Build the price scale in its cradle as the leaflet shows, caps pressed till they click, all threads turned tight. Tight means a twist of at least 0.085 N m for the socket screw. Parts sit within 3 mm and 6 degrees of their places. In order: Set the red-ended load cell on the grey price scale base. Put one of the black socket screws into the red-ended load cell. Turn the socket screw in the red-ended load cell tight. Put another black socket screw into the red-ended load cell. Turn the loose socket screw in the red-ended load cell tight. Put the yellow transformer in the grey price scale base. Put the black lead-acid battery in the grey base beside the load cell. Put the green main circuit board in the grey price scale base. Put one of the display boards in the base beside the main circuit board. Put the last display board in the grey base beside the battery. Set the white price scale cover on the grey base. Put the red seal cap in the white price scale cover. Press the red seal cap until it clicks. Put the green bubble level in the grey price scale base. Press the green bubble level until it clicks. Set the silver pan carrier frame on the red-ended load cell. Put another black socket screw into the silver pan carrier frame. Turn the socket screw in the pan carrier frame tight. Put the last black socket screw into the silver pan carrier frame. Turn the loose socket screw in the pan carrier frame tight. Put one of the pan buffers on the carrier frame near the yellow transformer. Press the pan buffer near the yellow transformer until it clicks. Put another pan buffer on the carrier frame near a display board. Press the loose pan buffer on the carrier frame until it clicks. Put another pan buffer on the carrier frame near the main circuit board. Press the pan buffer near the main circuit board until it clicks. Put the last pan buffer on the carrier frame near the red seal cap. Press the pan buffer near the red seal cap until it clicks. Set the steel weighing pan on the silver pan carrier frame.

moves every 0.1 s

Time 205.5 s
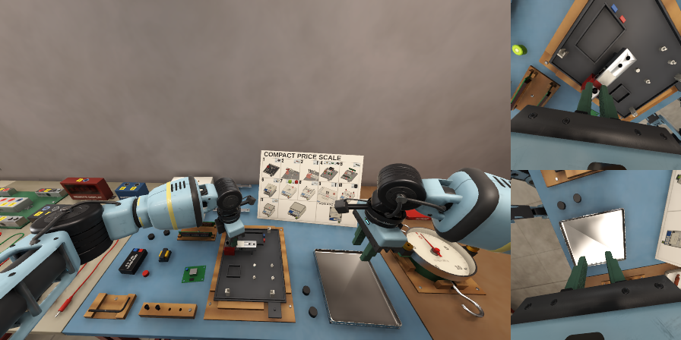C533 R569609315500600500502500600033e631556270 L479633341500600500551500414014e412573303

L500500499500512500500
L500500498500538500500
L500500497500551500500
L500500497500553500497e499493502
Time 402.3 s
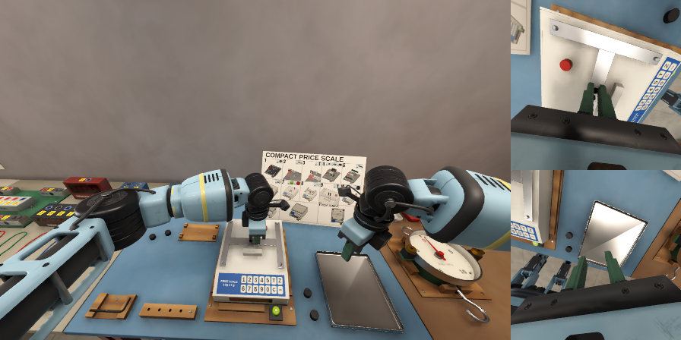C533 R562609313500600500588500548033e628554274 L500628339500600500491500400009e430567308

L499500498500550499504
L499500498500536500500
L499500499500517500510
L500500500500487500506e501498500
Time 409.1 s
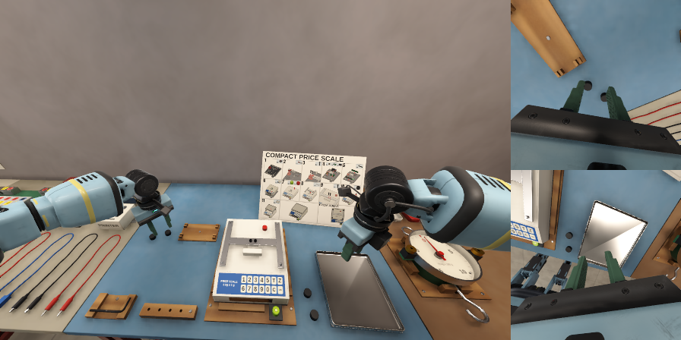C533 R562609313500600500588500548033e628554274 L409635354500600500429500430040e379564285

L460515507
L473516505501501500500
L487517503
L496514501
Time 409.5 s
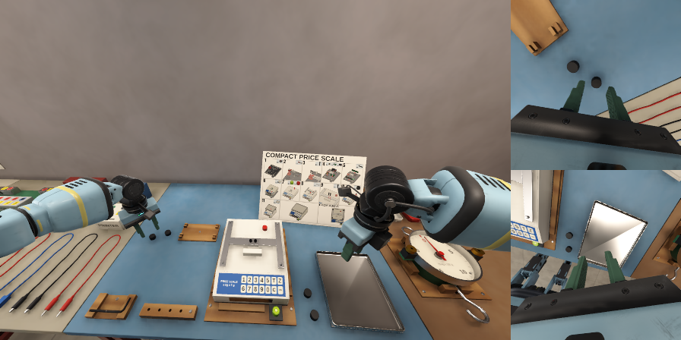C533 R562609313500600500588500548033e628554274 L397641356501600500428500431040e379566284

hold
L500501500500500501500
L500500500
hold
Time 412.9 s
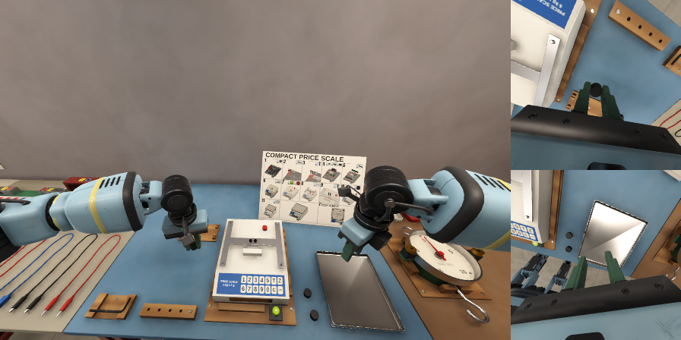C533 R562609313500600500588500548033e628554274 L453623329499600500402499481020e386560292

L543485479500512499500
L540488480500512500500
L533495484500510500500
L525504488500507500500
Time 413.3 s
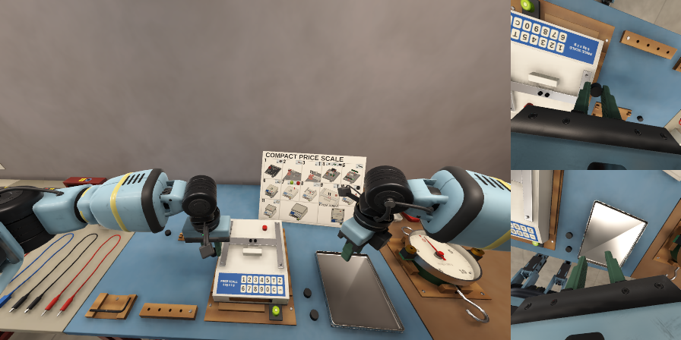C533 R562609313500600500588500548033e628554275 L470618321500600501400500498020e396559299

L514511493500504500500
L506514497
L501510499500500499500
hold
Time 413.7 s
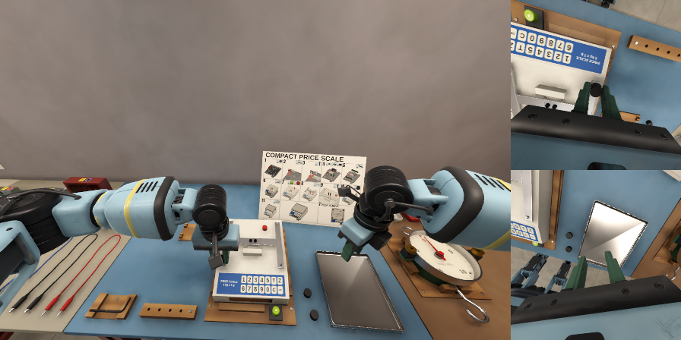C533 R562609313500600500588500548033e628554274 L474623319499600500400499502020e400562300

L500500500
hold
hold
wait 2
L500504503500501500500
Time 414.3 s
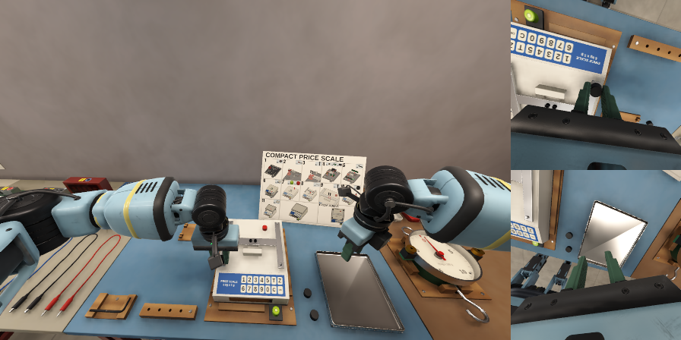C533 R562609313500600500588500548033e628554274 L474623319500600501400500502020e400562300

L500507506
L500509504
L500509502
L500509500500500500500
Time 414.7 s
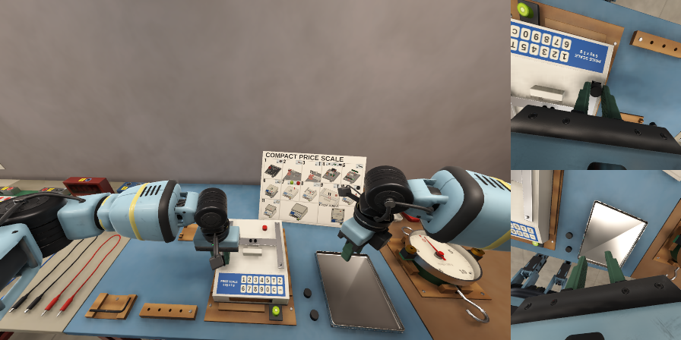C533 R562609313500600500588500548033e628554274 L474627321500600500400500503020e400564300

L500508500
hold
hold
hold
L500502500500500500510
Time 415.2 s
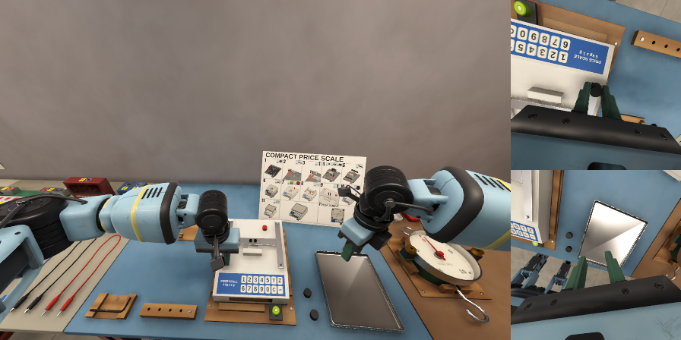C533 R562609313500600500588500548033e628554275 L474628321500600500400500503020e400565300

hold
hold
L500499500
L500497500
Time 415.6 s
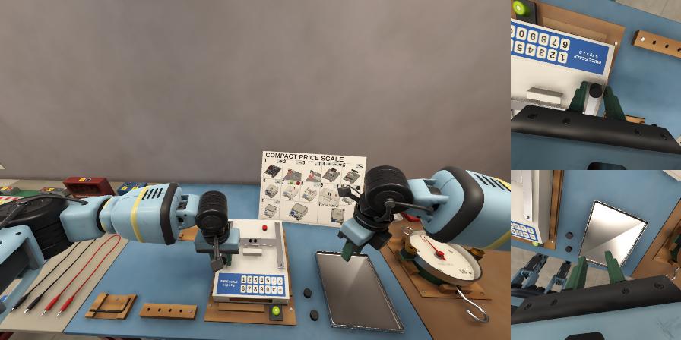C533 R562609313500600500588500548033e628554274 L474629321500600500400500503030e400565300

L500493500e500493501
L500490500
L500489500
L500492500
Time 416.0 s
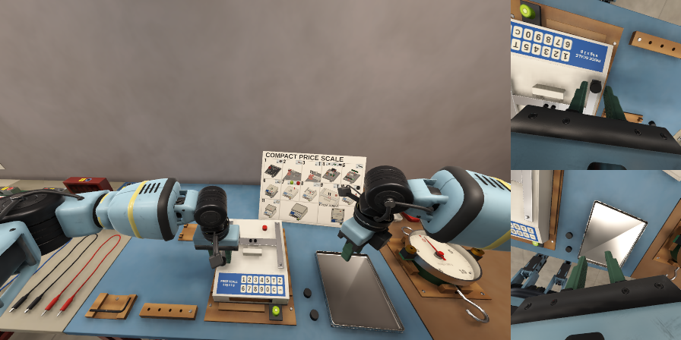C533 R562609313500600500588500548033e628554274 L474625321500600501400500503030e400562300

hold
hold
L500500500500500500470
hold
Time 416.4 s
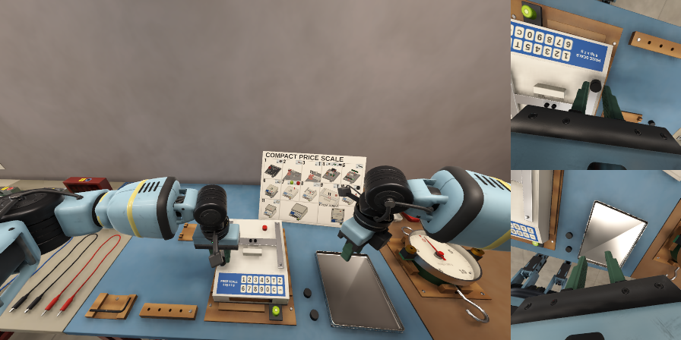C533 R562609313500600500588500548033e628554274 L474624321500600500400500503018e400562300

hold
hold
L500501500
L500504500
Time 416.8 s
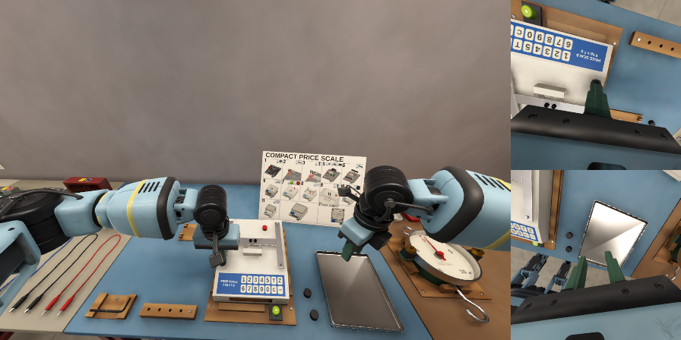C533 R562609313500600500588500548033e628554274 L474624321500600501400500503000e400562300

L500507500
L500508500
L500511500
L500514500
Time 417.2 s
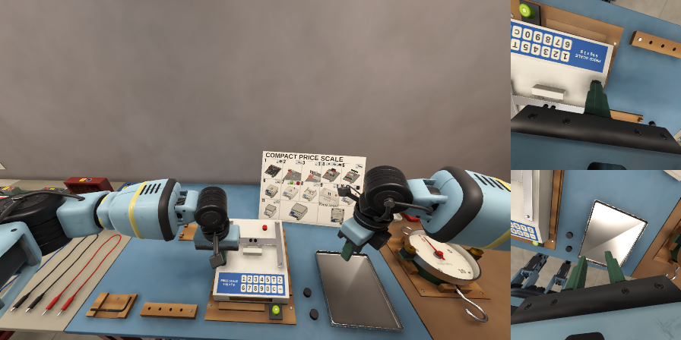C533 R562609313500600501588500548033e628554275 L474626321500600501400500503000e400563301

L500516500
L500517500
hold
hold
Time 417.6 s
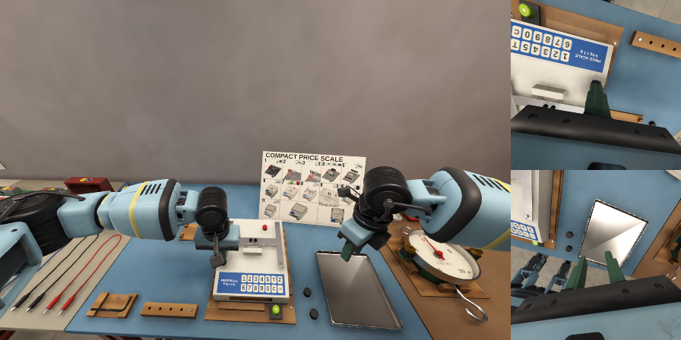C533 R562609313500600500588500548033e628554275 L474626321500600501400500503000e400563301

hold
hold
L500512500
L500508500
L500504500499500500500
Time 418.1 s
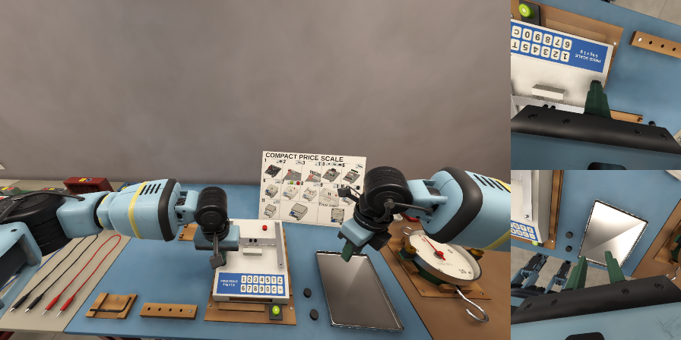C533 R562609313500600500588500548033e628554275 L474625321500600501400500503000e400563301

L500499501
L499492501
L497486502500498500500
L491486506500493500500
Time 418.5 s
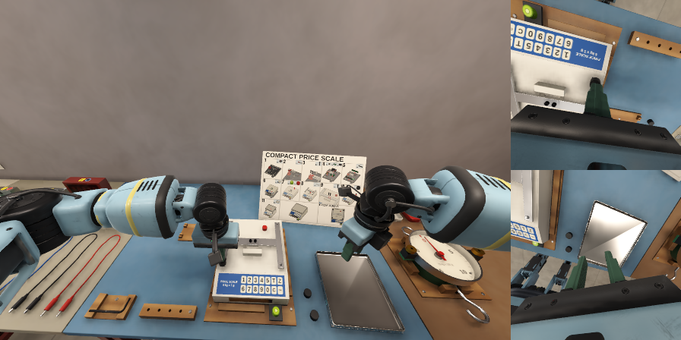C533 R562608313500600501588500548033e628554274 L474622321500600500400500501000e400561300

L483490512500488500540
L472499518500481500500
L464508522500475500500
L460513525500472500500e479502487
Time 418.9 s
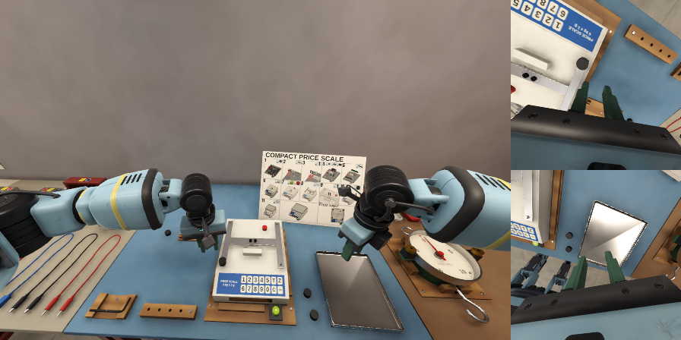C533 R562609313500600501588500548033e628554274 L462621328500600500403500474033e392561296

L460514526500471500500e482501488
L460514526500471500500
L459514526500472501500
L458514526500471501500
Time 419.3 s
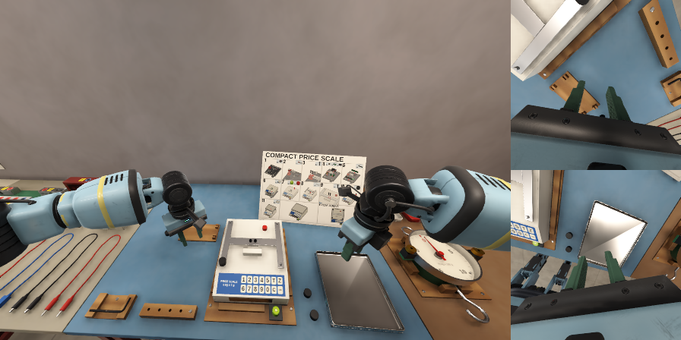C533 R562609313500600501588500548033e628554274 L447626338500600500420500440040e385562291

L459514527500471500500
L459514527500471500500
L459514526500471501500
L459513526500471501500e500503500
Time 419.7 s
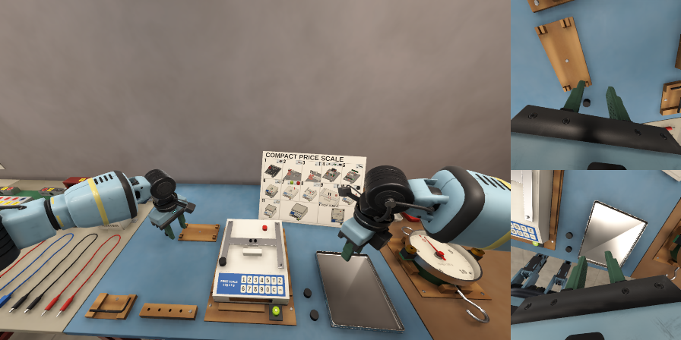C533 R562609313500600501588500548033e628554274 L426632351500600500458500409040e383565289

L461514525500472500500e503503502
L465516523501476500500
L472517518501481501500
L484518510500489501500
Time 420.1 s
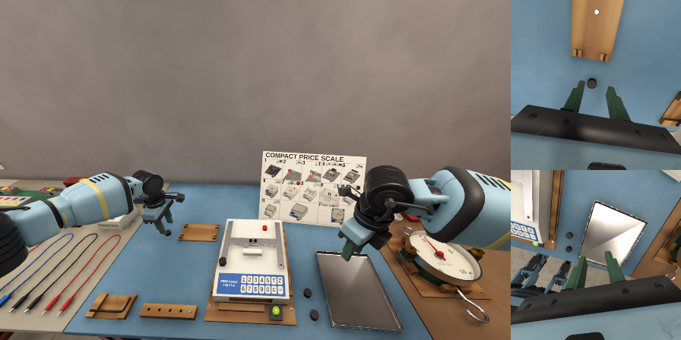C533 R562609313500600500588500548033e628554274 L411639360500600500493500400040e385567290

L495516504500495500500
L499510501
hold
hold
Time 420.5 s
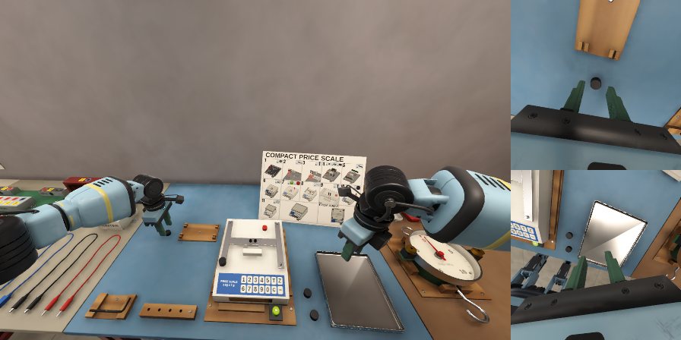C533 R562609313500600500588500548033e628554274 L410643361500600500498500400040e386569290

hold
hold
hold
L500506500
L500512500
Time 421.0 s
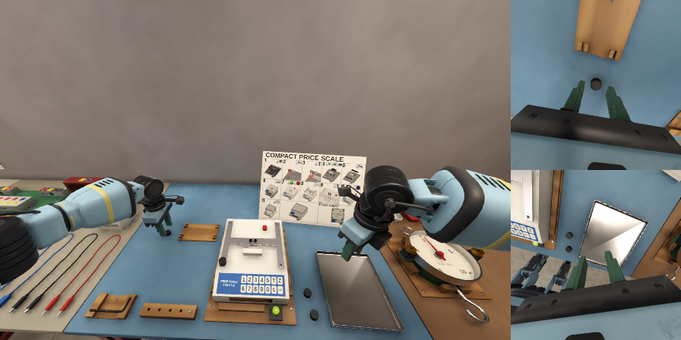C533 R562609313500600500588500548033e628554274 L410644361500600500498500400040e387570290

L501516500
L501514500
L500509500
hold
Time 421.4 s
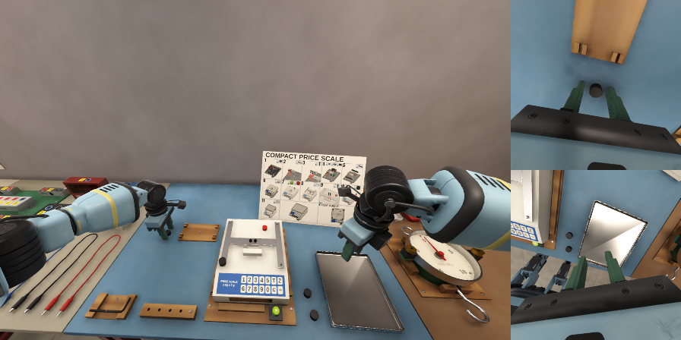C533 R562609313500600500588500548033e628554274 L410650361500600500498500400040e388572291

hold
L500500500500500500460
hold
hold
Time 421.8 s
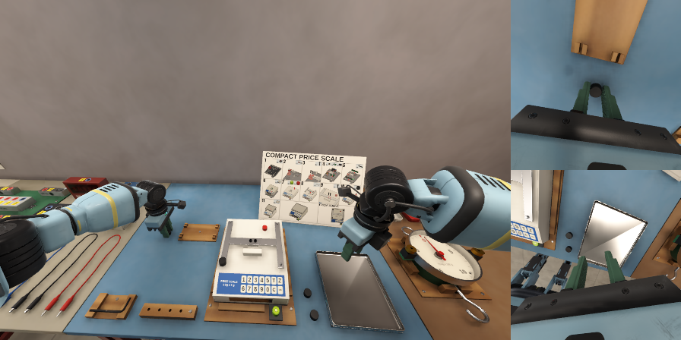C533 R562609313500600500588500548033e628554274 L410650361500600500498500400022e388572291

hold
hold
hold
L501492500
L504484500500498500500
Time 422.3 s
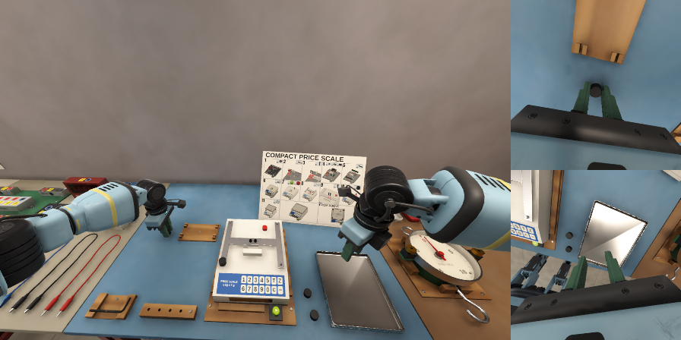C533 R562609313500600500588500548033e628554274 L410647361500600500498500400021e388572291

L513477500500492500500
L525474498500485501500e502487505
L538475499500479501500e507487509
L546478499499474500500e514491512
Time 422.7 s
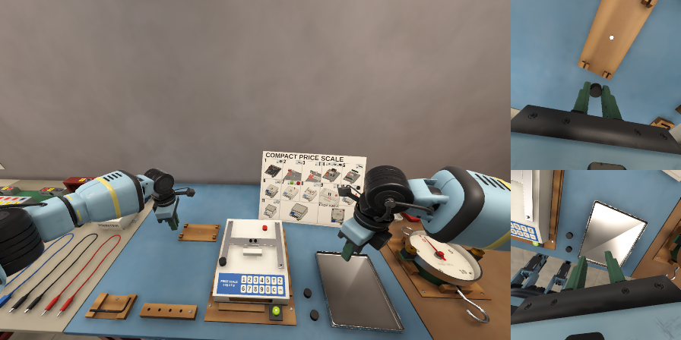C533 R562609313500600500588500548033e628553274 L423637361499600500523500403021e389567293

L549482498499472500500
L549478499500472500500
L549481498500472500500
L549481498500471500500
